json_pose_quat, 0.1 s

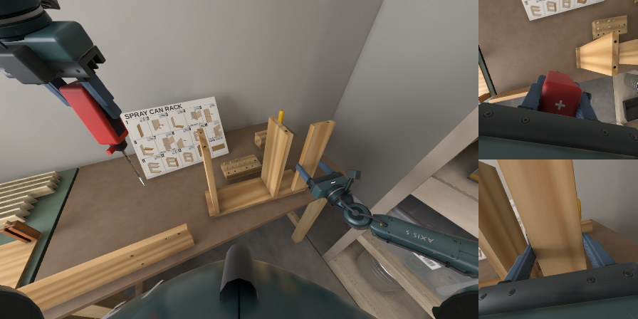R 525 -253 171, 95 31 0, 31 -95 1, 75. L 384 253 444, 27 -1 -96, 0 -100 1, 42. Base. Head 0 42. Camera 112 1 570, 74 0 -67, 0 -100 0
{"right": {"position": [0.525, -0.253, 0.171], "rotation": [0.105, -0.698, -0.113, -0.699], "gripper": 0.075}, "left": {"position": [0.384, 0.253, 0.444], "rotation": [0.004, 0.991, -0.001, 0.134], "gripper": 0.042}, "base": [0.000, 0.000, 0.000], "head": [-0.001, 0.735]}

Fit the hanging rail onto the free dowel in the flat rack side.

{"right": {"position": [0.529, -0.250, 0.171], "rotation": [0.108, -0.698, -0.110, -0.700], "gripper": 0.065}, "left": {"position": [0.385, 0.253, 0.445], "rotation": [0.003, 0.991, -0.001, 0.133], "gripper": 0.032}}
